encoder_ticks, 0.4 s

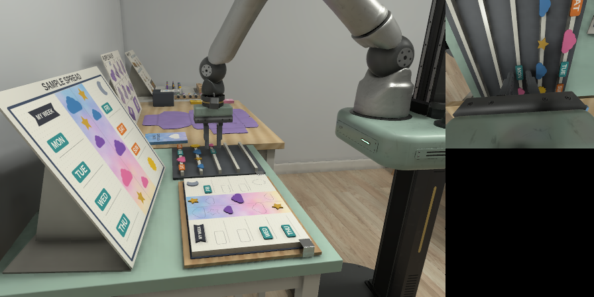R joints -9 44 -22 110 30 32 54, 520 -73 44, 0 0 -100, 100 5 0, 25. Torso joints 539. Base. Camera 602 855 356, -11 -94 -33, -99 12 1
1943,2551,1793,3299,2393,2409,2659,25,539,0,0,2048

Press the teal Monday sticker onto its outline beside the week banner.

1950,2567,1803,3295,2400,2397,2655,25,539,0,0,2048
